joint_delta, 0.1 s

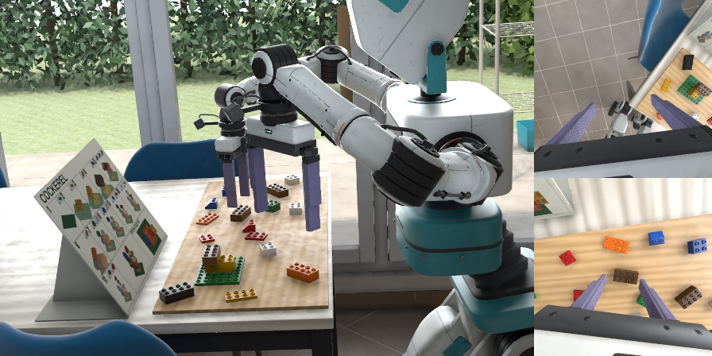R joints 118 53 -121 91 -74 82 52, 493 -337 66, 0 0 -100, -35 -94 0, 76. L joints 122 59 -86 104 -64 115 -90, 379 295 247, 0 0 -100, 62 -78 -1, 128. Torso joints 228. Base. Camera 387 1606 733, 1 -95 -30, -100 1 -7

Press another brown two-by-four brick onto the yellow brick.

R493509495504489490499500 B500500500
